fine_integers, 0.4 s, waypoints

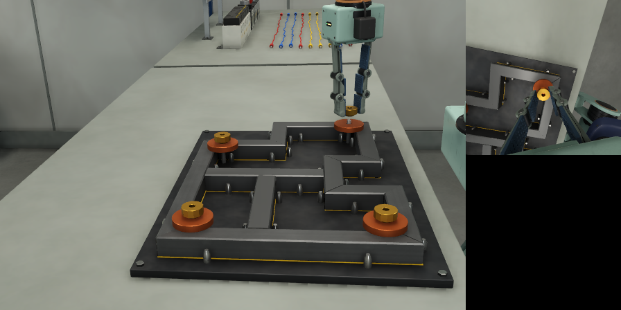R 240 -241 943, 0 0 -100, -89 -45 0, 29. Base. Camera 318 793 1251, 13 -92 -37, -99 -13 -5
24020,-24051,94262,-26713,16513,-6,2860,0,0,0

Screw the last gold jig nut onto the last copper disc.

24043,-24072,93355,-26689,16542,-9,0,-4,5,2
